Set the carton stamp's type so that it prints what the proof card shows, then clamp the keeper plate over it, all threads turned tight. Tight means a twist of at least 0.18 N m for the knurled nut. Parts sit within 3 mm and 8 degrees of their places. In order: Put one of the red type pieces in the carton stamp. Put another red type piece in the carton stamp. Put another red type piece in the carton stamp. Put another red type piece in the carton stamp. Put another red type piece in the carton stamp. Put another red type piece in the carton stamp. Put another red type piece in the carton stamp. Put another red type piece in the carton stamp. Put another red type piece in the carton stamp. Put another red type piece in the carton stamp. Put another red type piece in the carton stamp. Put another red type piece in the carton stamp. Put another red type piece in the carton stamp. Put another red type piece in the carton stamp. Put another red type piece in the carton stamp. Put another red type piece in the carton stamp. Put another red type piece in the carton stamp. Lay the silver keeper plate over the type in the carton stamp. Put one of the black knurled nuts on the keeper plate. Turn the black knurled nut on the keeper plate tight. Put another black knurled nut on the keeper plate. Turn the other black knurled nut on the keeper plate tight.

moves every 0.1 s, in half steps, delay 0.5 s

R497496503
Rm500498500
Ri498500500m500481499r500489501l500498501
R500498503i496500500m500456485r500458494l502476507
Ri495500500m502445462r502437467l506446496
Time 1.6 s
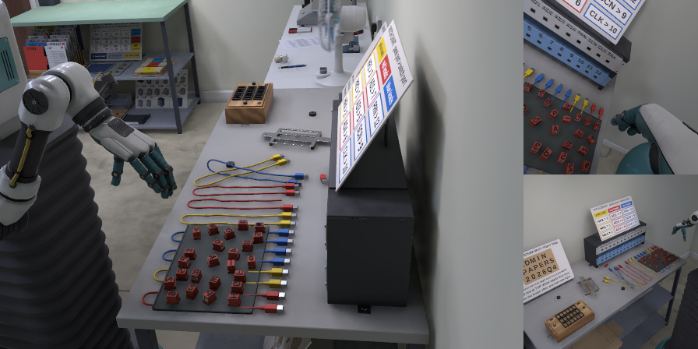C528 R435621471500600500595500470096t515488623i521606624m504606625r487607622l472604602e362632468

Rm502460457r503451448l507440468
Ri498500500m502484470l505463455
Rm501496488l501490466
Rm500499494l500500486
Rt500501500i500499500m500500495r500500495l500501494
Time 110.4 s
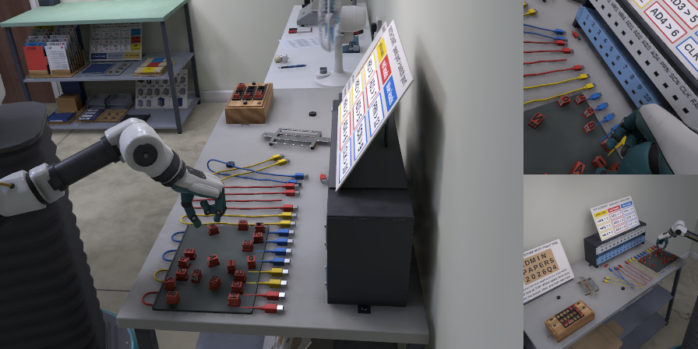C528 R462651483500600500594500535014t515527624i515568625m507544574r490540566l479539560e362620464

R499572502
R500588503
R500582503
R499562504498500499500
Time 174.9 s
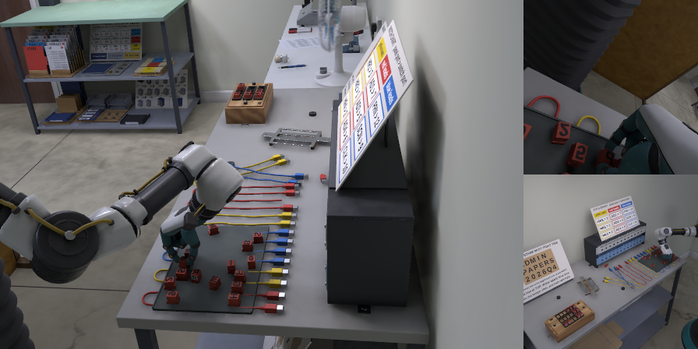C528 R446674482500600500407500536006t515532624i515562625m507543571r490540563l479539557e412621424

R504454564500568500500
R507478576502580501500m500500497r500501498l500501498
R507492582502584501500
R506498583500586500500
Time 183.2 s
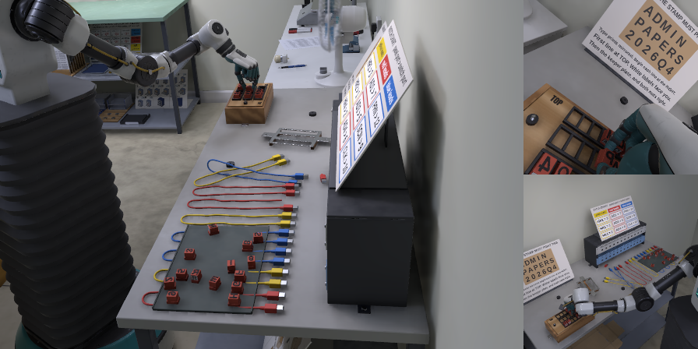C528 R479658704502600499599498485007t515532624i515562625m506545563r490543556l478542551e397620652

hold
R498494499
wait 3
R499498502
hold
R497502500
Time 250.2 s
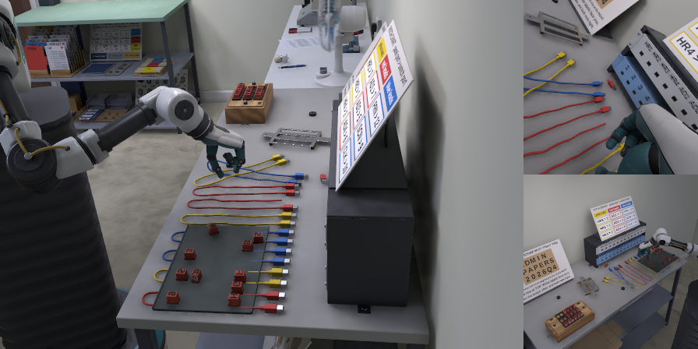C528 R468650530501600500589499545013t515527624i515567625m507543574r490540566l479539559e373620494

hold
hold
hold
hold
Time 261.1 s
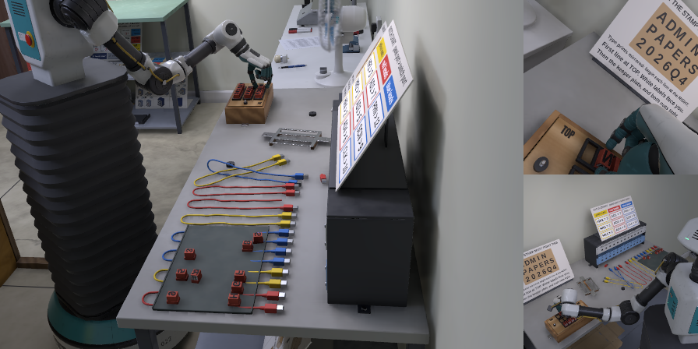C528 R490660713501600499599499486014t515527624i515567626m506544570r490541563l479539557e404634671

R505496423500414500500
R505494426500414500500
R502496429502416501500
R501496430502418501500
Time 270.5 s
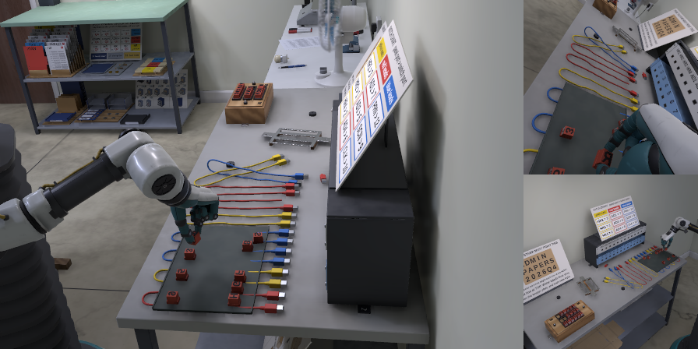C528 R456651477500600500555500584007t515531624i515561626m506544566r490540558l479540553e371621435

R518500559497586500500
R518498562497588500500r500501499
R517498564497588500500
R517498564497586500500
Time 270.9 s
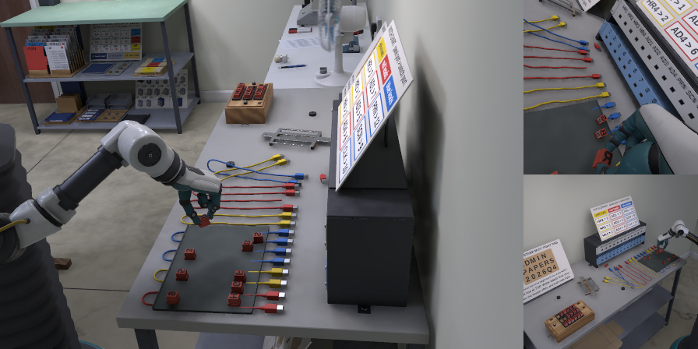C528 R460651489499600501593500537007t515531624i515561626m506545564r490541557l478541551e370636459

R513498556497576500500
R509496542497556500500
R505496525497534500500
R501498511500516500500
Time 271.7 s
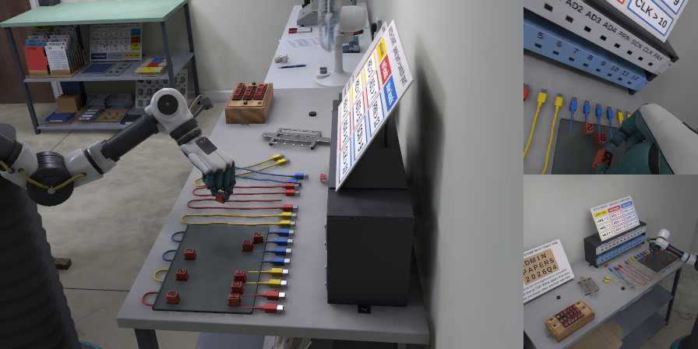C528 R467651510500600500580500440007t515531624i515561626m506545563r490542556l478541551e375632508

B502501501
B506505504
B511510509
B516515513
B521519517
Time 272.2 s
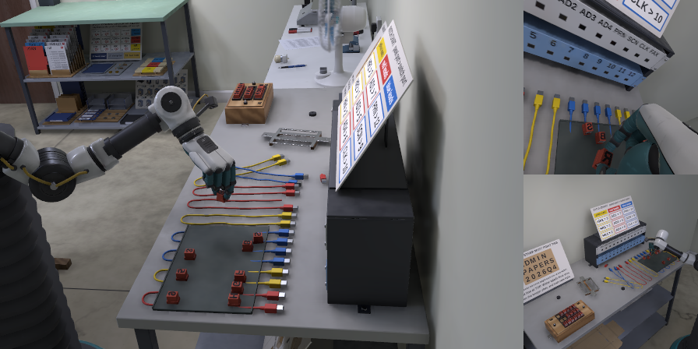C528 R468651510500600500578500438007t515531624i515561626m506545563r490542556l478541551e375632508

B526523520
B530526523
B533530526
B537533529
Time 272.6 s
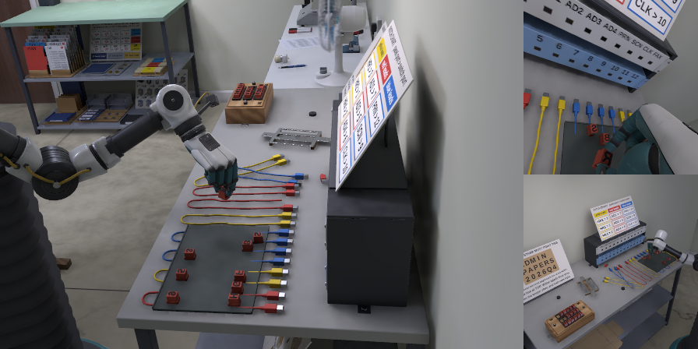C528 R469651516500600500580500439007t515531624i515561626m506545563r490542556l478541551e378632516

B540536532
B542539534
B544540535
B546542537
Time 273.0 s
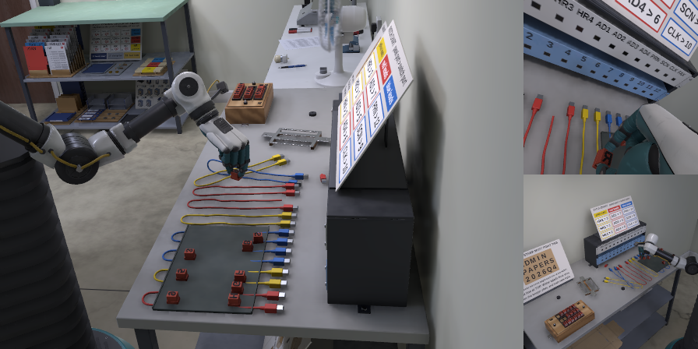C528 R476651538500600500583500444007t515531624i515561626m506545563r490542556l478541551e384632530

B546543537
B546543537
B547543538
B546542537
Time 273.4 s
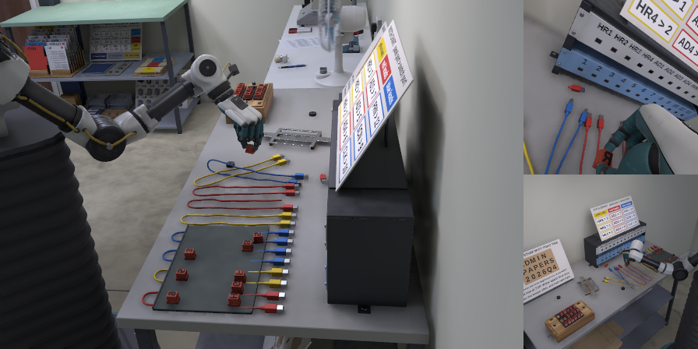C528 R484651574500600500588500452007t515531624i515561626m506545563r490542556l478541551e393632558

R497496500 B545541536
B543539534
B541537533
B537534530
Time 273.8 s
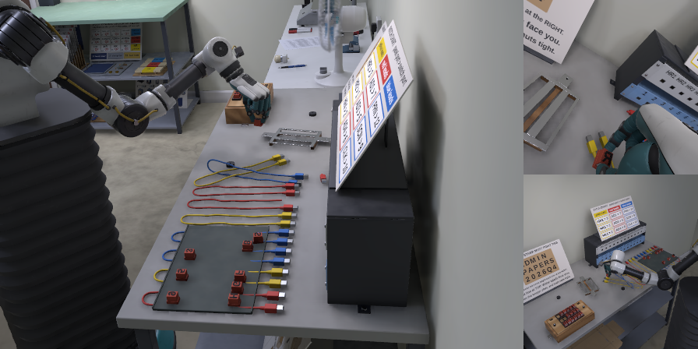C528 R488651619500600500593500462007t515531624i515561626m506545563r490542556l478541551e400632592

B535532528
B532528525
B528524522
B523520518
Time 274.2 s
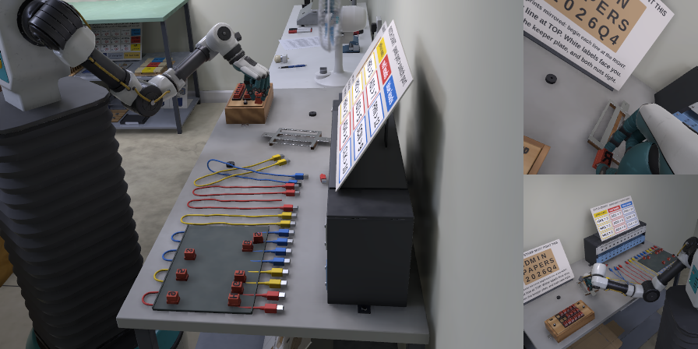C528 R488651662500600500596500473007t515531624i515561626m506545563r490542556l478541551e403632626

B518516514
B513512510
B508507506
hold
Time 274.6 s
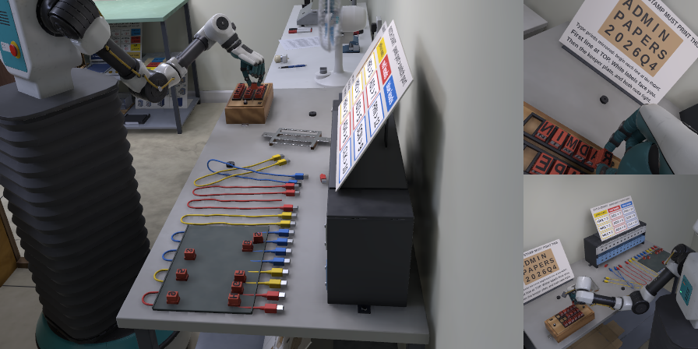C528 R484651699500600500598500482007t515531624i515561626m506545563r490542556l478541551e403632657

hold
hold
hold
hold
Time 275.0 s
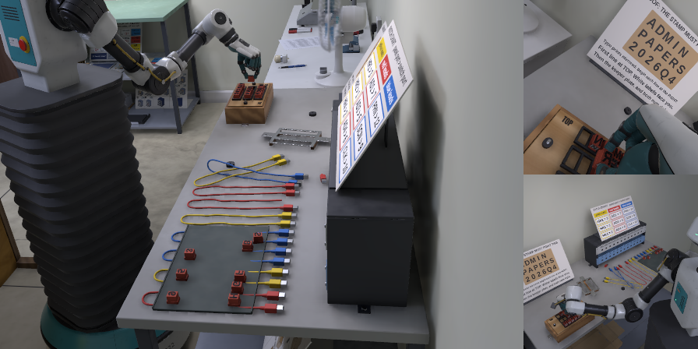C528 R481651715500600500599500486007t515531624i515561626m506545563r490542556l478541551e402632667

hold
hold
hold
hold
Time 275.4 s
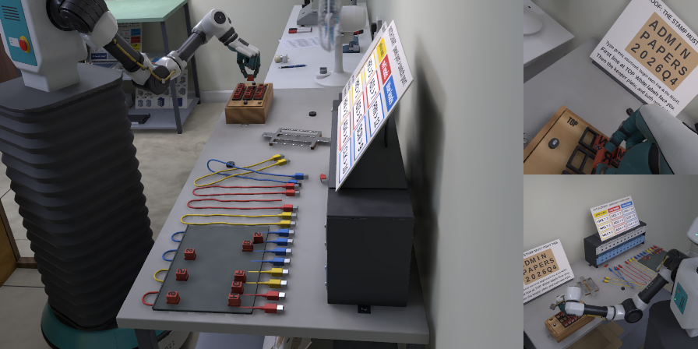C528 R481651714500600500599500486007t515531624i515561626m506545563r490542556l478541551e402632667

R495514496500502494500
R494530495499502492500
R494536495
R497526497501500496500
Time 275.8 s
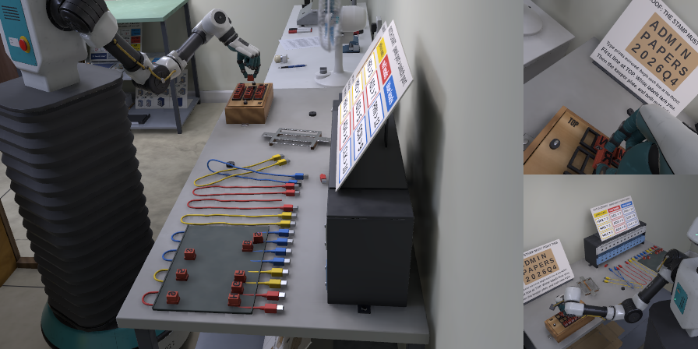C528 R481651715500600500599500486007t515531624i515561626m506545563r490542556l478541551e402632667

R497514500
R497502500
hold
hold
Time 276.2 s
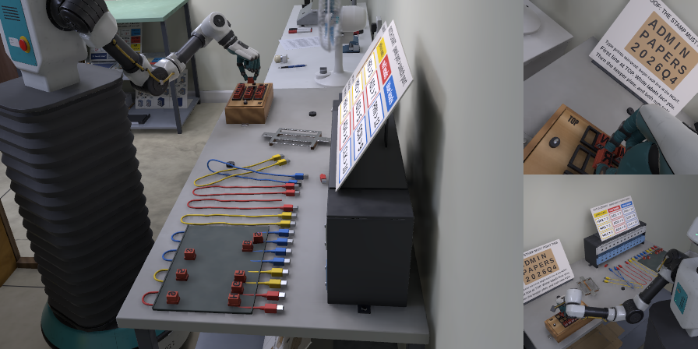C528 R481655714503600500599497485007t515531624i515561626m506545563r490542556l478541551e400634666

R497500500
R497504500
R498508499
R498508499
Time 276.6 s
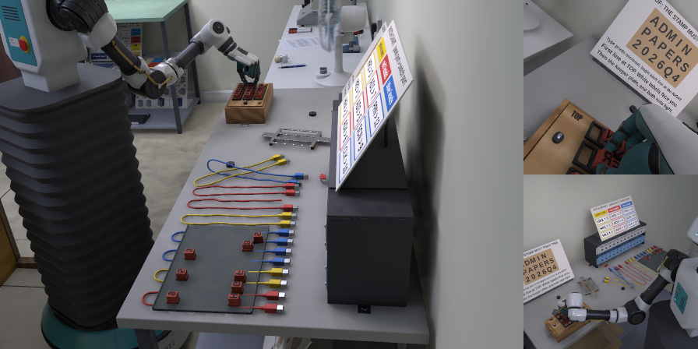C528 R481658714504600500599496485007t515531624i515561626m506545563r490542556l478541551e399635665

hold
hold
hold
Rt501504499i501496498
Rt500499500i500499500
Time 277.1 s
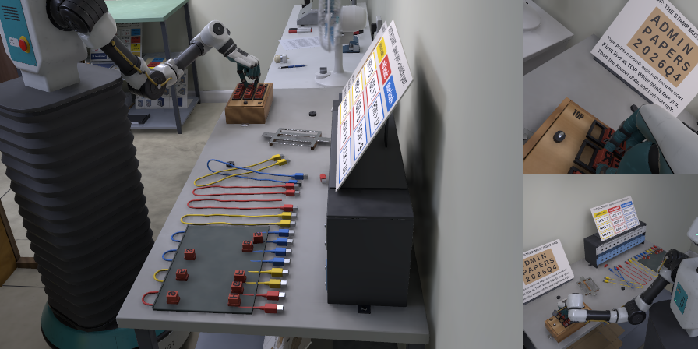C528 R481660714504600500599496485007t515531624i515561626m506545563r490542556l478541551e399635664

Rt500498500i500502500
Rt500496500i499504500
Ri499504500
Rt500497500
Ri500503500
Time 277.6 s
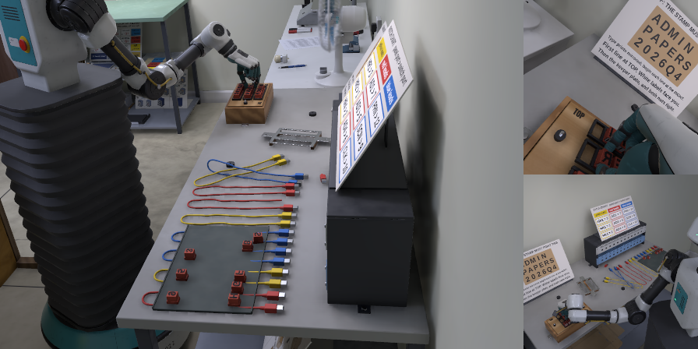C528 R481660714504600500599496485008t515530624i516561625m506545563r490542556l478541551e399635664

Rt500497500
R496482499
R497454497i500503500
R505440488500494500500t500499500i500503500m500500501r500500501l500500501
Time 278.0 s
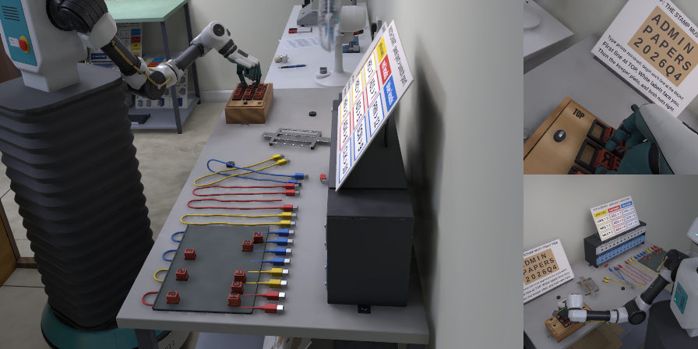C528 R481660714504600500599496485013t515527624i515564626m506545563r490542556l478541551e399635664

R516452469500482500500t500502500i500501500m500499505r500498503l501498503
R533476439500466503500m500498507r500498506l501498505
R549490411500450503500i500499500m500498508r500499504l500499503
R560494394500442503500m500498504l500500502
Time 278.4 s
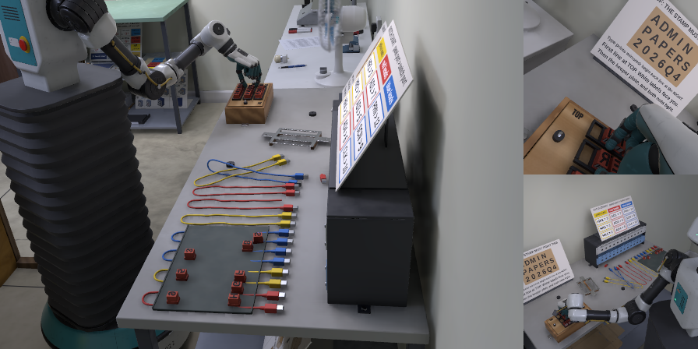C528 R481657714504600500599496485016t515525624i515567625m506545563r490542556l478541551e399635665

R560496391499440502500m500500502r500500502l500500502
R556496396499440502500m500501502
R553494403499442502500m500501502r500500502
R547492414500448503500r500500502l500500502
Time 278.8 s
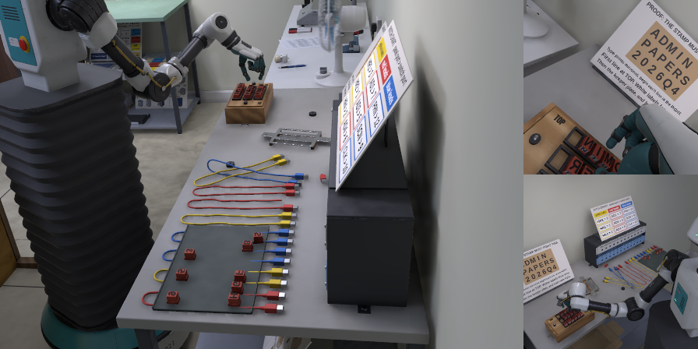C528 R486651706503600501600497501015t515526624i515568625m507543569r490540560l479540555e404636659

R535494433500460503500m500501501r500500502
R522494458500476503500r500500502
R508496481502490501500l501500501
hold
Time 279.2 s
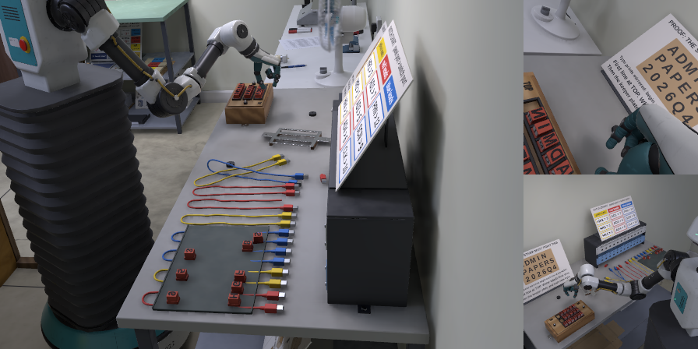C528 R498651684502600500591498542014t515527624i515568625m507543572r490540563l478539557e420637627

R499498502
R500498500500500500500
hold
hold
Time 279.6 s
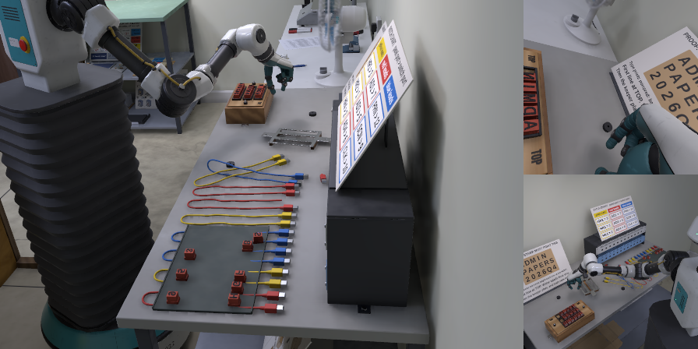C528 R505650672500600500577500563014t515526624i515568625m507544574r490540565l478539559e432625602

B499498497
B497495491
B493490483
B490485475
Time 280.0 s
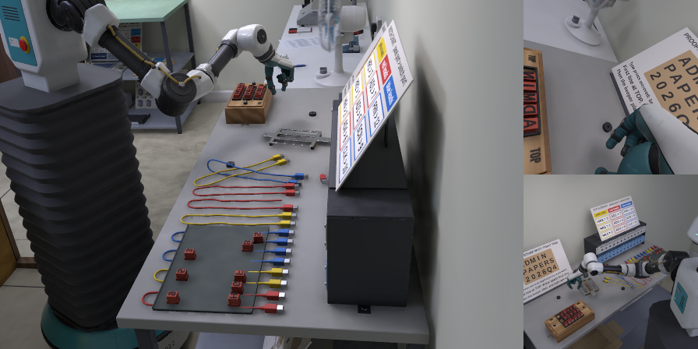C528 R505651672500600500577500564014t515526624i515568625m507544574r490541566l479539559e433623600

B487481467
B484477460
B482473454
B480471449
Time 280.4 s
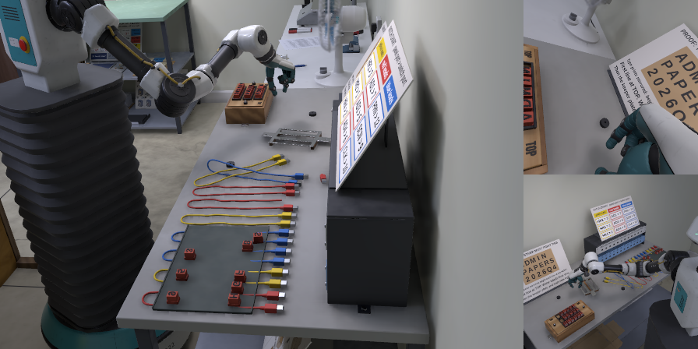C528 R506651667500600500578500562014t515526624i515568625m507544574r490541566l479539559e432623597

B478469445
B476467443
B476466441
B475466439
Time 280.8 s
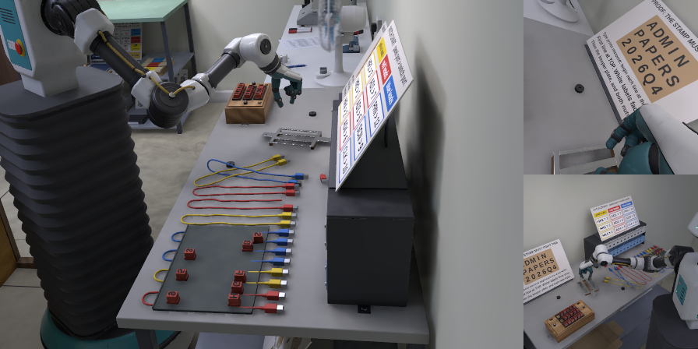C528 R511651633500600500585500552014t515526624i515568625m507544574r490541566l479539559e429623572

B476467441
B477468443
B478469445
B480471450
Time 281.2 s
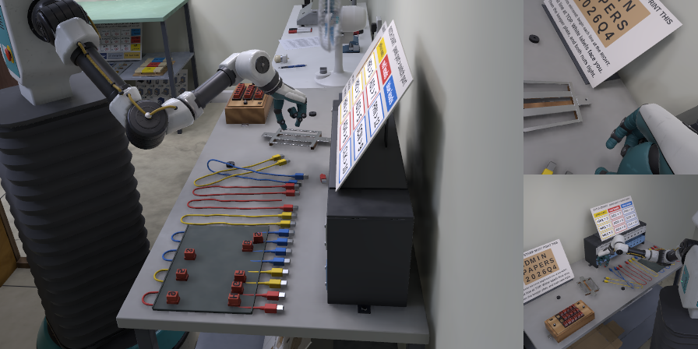C528 R510651586500600500593500536014t515526624i515568625m507544574r490541566l479539559e418623540

B482474455
B484477460
B487482468
B490486475
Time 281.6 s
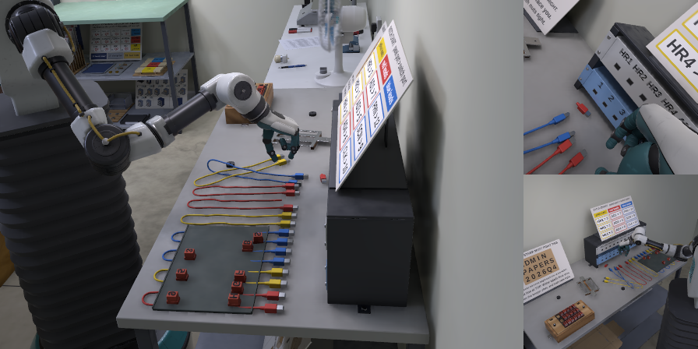C528 R502651545500600501598500521014t515526624i515568625m507544574r490541566l479539559e407623518

B494490483
B497495491
hold
hold
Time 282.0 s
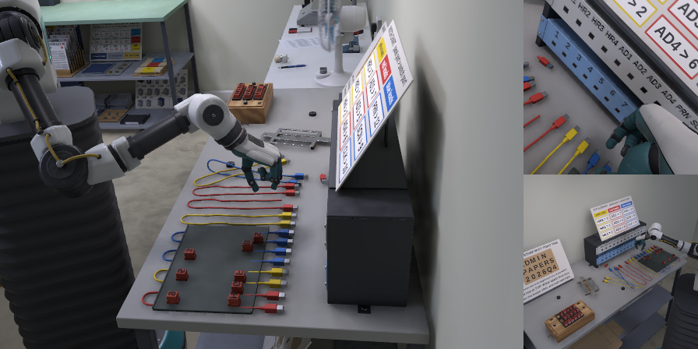C528 R490651511500600501600500508014t515526624i515567625m507544574r490541566l479539559e392623496

hold
hold
R498496499
hold
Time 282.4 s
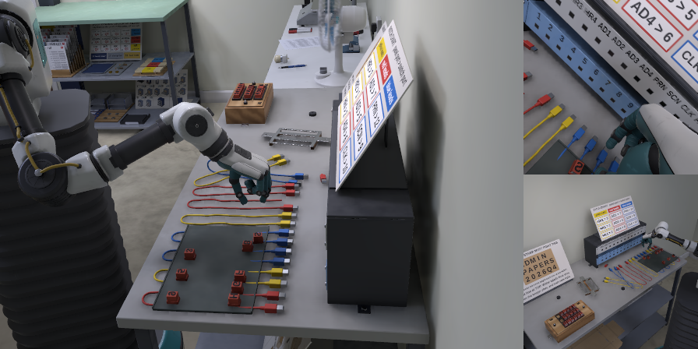C528 R485651501500600501600500504014t515526624i515567625m507544574r490541566l479539559e385623488

hold
hold
R499516502
R499542502
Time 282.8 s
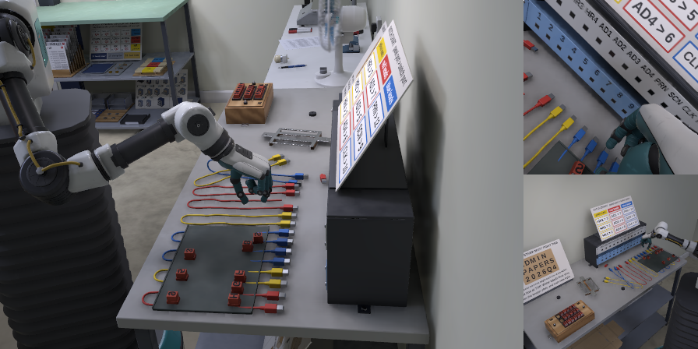C528 R486651501500600501600500504014t515526624i515567625m507544574r490541566l479539559e385623488

R500572503
R499588504
R499582504
R497560503
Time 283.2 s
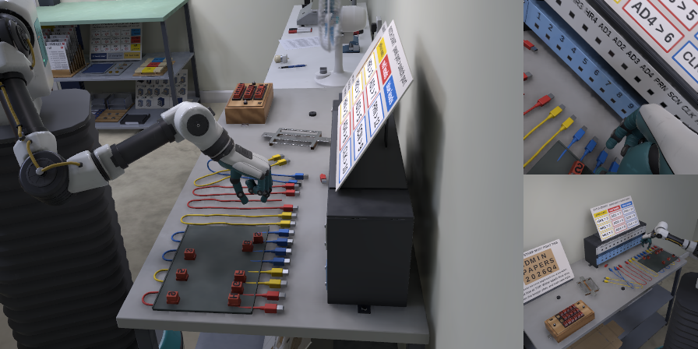C528 R486651501500600500600500504014t515526624i515567625m507544574r490541566l479539559e385623488

R499538502
R499524502
R499510502
hold
